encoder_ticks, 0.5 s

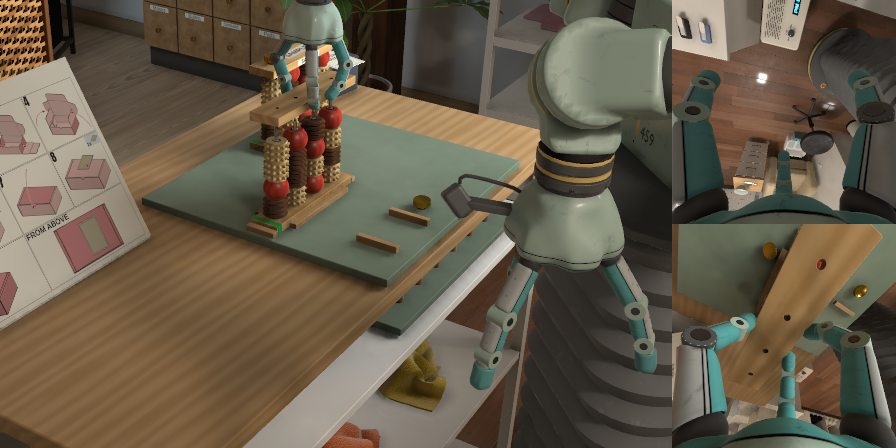R joints 105 71 -100 97 -123 115 29, 449 -462 211, 0 0 -100, -74 67 0, 53, tips 0 -43 147, 22 20 144, -23 20 144. L joints -22 126 28 115 -87 92 -81, 390 357 310, 0 0 -100, 0 -100 0, 142, tips 0 82 147, 71 -41 147, -71 -41 147. Torso joints 427. Base. Camera 731 1064 826, -19 -86 -48, -98 19 3
3247,2861,913,3150,652,3356,2383,53,0,-43,147,22,20,144,-23,20,144,1795,3485,2365,3353,1063,3099,1132,142,0,82,147,71,-41,147,-71,-41,147,427,0,0,2048

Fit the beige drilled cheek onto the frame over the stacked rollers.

3225,2863,916,3155,656,3331,2399,38,0,-30,144,22,14,144,-22,14,144,1795,3485,2364,3353,1063,3099,1132,142,0,82,147,71,-41,147,-71,-41,147,428,0,0,2048
